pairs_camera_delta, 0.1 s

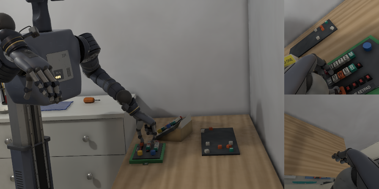R -271 5 1204, 8 98 21, 85 5 -53, 96, tips 15 -12 123, 21 106 124, 4 106 125, -13 107 122, -28 104 102. L 24 209 2034, 2 99 15, -99 1 11, 19, tips 14 -24 123, 15 -72 126, 6 -43 74, -10 -41 66, -21 -39 60. Base. Camera 675, -7 -98 -21

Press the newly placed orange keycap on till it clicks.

R: position x=+4 y=-1 z=+1 rotation rx=-0.1 ry=+0.0 rz=+0.2 | L: position x=+1 y=+16 z=+8 rotation rx=+0.3 ry=-0.4 rz=-0.6 grip=+3 thumb thumb_x=+2 thumb_y=+4 thumb_z=+2 index index_x=+0 index_y=+0 index_z=+0 middle middle_x=+0 middle_y=+0 middle_z=+0 ring ring_x=+0 ring_y=+0 ring_z=-1 little little_x=+0 little_y=+0 little_z=+0 | base forward=+0 left=+0 turn_left=+0.0
